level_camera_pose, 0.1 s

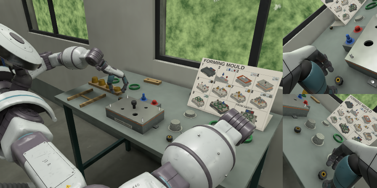R 271 589 640, 0 100 0, 28 0 96, 41, tips 21 27 153, 34 89 154, 9 89 154. L -163 574 1238, 0 100 -1, -94 0 -34, 42, tips 22 -27 153, 34 -89 154, 9 -89 154. Base. Camera 1511, -1 44 90, 100 3 0
R568647410500600500528500596041t500500500i500500500m500500500 L459644559500600499406500466042t500500500i500500500m500500500 B500500500

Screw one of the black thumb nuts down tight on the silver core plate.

R566652411500600501528499596042
